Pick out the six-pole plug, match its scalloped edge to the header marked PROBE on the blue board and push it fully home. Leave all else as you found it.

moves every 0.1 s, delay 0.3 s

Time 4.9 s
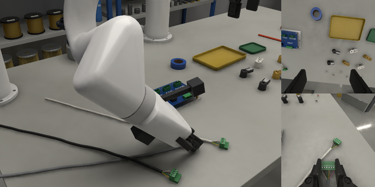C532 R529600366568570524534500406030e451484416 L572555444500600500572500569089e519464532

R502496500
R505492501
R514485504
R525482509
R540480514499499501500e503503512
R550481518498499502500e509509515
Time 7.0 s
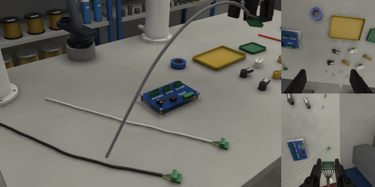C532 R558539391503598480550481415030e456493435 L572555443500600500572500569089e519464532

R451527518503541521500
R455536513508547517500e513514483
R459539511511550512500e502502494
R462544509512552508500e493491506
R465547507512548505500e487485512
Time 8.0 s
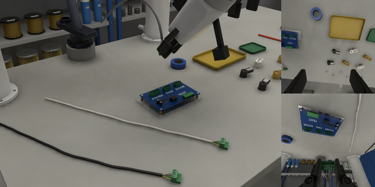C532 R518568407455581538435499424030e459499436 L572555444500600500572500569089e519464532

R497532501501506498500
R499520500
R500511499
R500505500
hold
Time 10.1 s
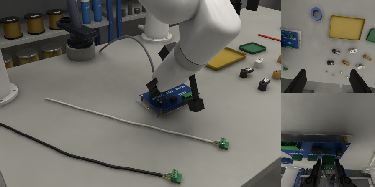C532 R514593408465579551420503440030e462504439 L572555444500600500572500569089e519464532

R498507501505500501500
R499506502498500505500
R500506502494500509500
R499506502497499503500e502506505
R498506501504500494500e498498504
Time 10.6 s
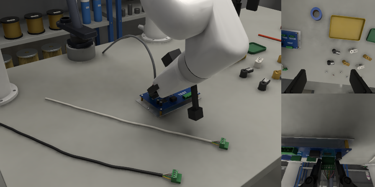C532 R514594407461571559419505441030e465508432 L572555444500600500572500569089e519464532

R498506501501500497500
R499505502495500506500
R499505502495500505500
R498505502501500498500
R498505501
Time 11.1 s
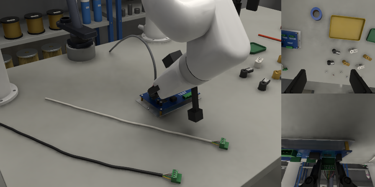C532 R514595407460571558419503441030e466509432 L572555444500600500572500569089e519464532

hold
hold
hold
hold
hold
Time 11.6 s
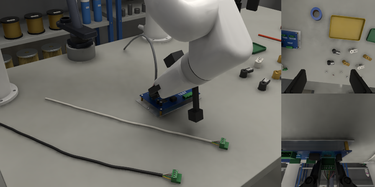C532 R514595407458571557419500441030e466509432 L572555444500600500572500569089e519464532

hold
R499502501
R500500500500500500510
R500500500500500500508
hold
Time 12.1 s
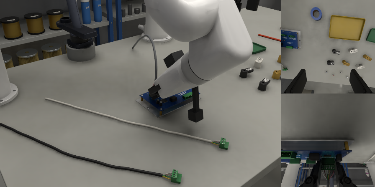C532 R514595407458571557419500441030e466509432 L572555444500600500572500569089e519464532

hold
R500499500499500499500
R501498499496500497500
R501496499491500494500
R502493499484500489500e478482537
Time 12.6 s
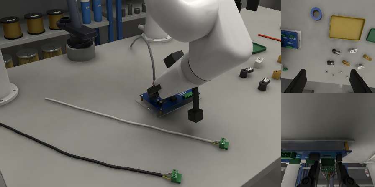C532 R514595407458570557419500441038e466509432 L572555444500600500572500569089e519464532

R501492500479500485500e467479550
R502490500476499482500e458479556
R500491499475500482500e453485555
R500492500474500482500e450493554
R499494501475500482500e450502551
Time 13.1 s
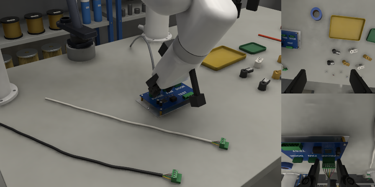C532 R515593407471587539419500441038e459503444 L572555443500600500572500569089e519464532

R499496501480499485500
R499497501485500490480
R499498499492500495500
R500500501497500498500
hold
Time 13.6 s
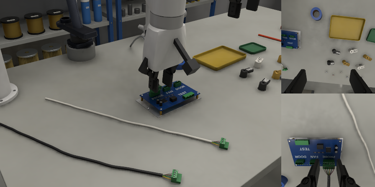C532 R515589407498600503420500441038e436500468 L572555443500600500572500569089e519464532

R500501501
hold
hold
hold
hold
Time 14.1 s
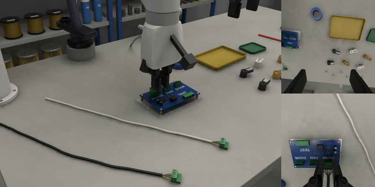C532 R514589407501600498419500441018e432501472 L572555444500600500572500569089e519464532

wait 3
R500501501
R499503502
R498507503
R497510502500500501500
R496511502
R495513504501499502500
R493516505
R493518506
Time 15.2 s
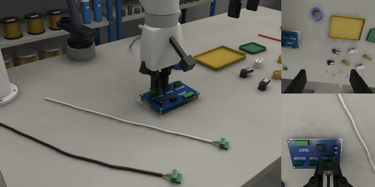C532 R514591407501600498419500441018e432502472 L572555444500600500572500569089e519464532

R491521507500499503500
R491522507
R491520507
hold
hold
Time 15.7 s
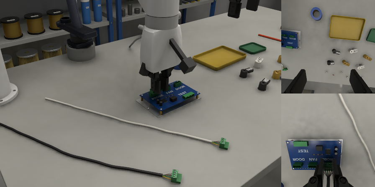C532 R514592407501600498419500441018e433502472 L572555444500600500572500569089e519464532

R494514504500500502503
R497508501500500501512e500505503
R499503500499500500500
R500499499499500499517
R502497499
R501498499
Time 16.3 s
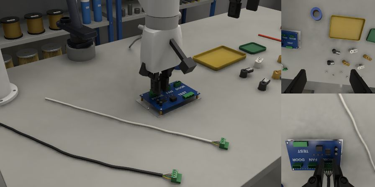C532 R514592407501600498419500441022e433502472 L572555444500600500572500569089e519464532

hold
hold
R500502500
R500504500500500500496
R499506501
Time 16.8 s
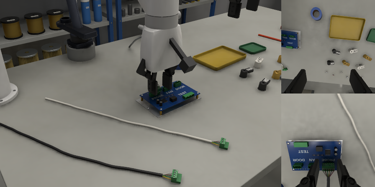C532 R514592407502600497419500441040e432503472 L572555444500600500572500569089e519464532

R499505501
hold
hold
hold
R500500500500500500464
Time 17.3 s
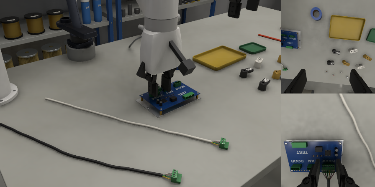C532 R514593407502600497419500441036e433503473 L572555444500600500572500569089e519464532

hold
hold
hold
hold
hold
hold
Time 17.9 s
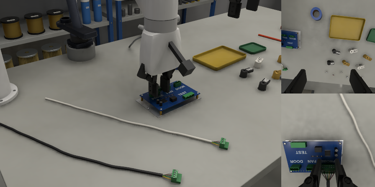C532 R514594407502600497419500441030e433503473 L572555444500600500572500569089e519464532

hold
R501499500
R501498500
R502497500
hold
R502496499
hold
hold
R501498500
R500499500500500500513
R500500500
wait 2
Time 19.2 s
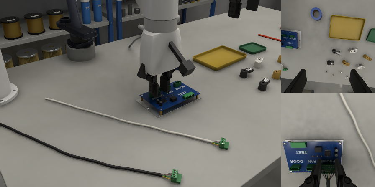C532 R514594407502600497419499441029e433503473 L572555444500600500572500569089e519464532

R500500499
R501496498
R503491496500500500509
R507481491
R510473486500500500522e507495492
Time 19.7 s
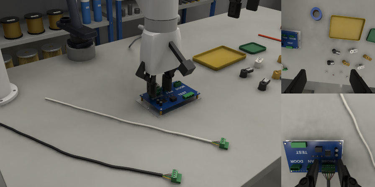C532 R514594407502600497419499441042e433503472 L572555444500600500572500569089e519464532

R514463480e511493488
R515460479500500500528e513492485
R514464480
R510476488
R505488493
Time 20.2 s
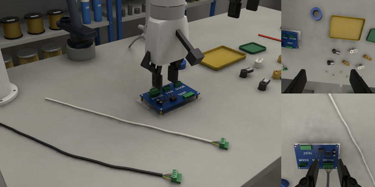C532 R518583402502600497420499441042e435501469 L572555444500600500572500569089e519464532

hold
hold
hold
hold
hold
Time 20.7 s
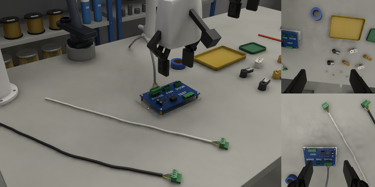C532 R522572396502600497419500441070e439498465 L572555444500600500572500569089e519464532

hold
hold
hold
hold
hold
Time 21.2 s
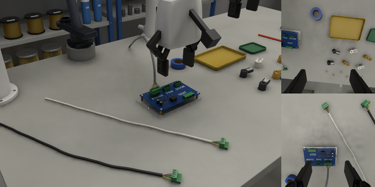C532 R522572396502600497419500441070e439498465 L572555443500600500572500569089e519464532

hold
hold
hold
hold
hold
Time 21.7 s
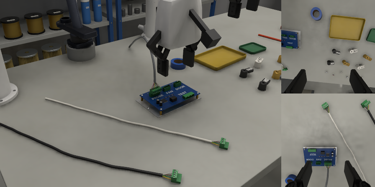C532 R522572396502600497419500441070e439498465 L572555443500600500572500569089e519464532

done
